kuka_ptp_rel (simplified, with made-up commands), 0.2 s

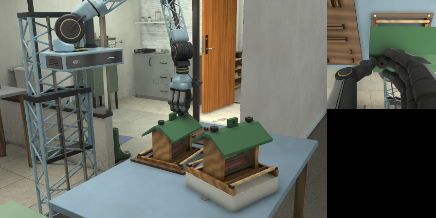R joints -61 52 -36 120 67 31 60, 525 277 202, 0 0 -100, 7 -100 0, 23, tips 0 -22 176, 30 14 176, 0 24 179, -30 14 176. Torso joints 738. Base. Camera 1483 -933 609, -65 72 -25, 75 66 -3

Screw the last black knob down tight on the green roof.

PTP_REL {A1 -1.79, A2 1.29, A3 -2.60, A4 0.06, A5 3.02, A6 2.15, A7 17.00}
GRIP(7.9)
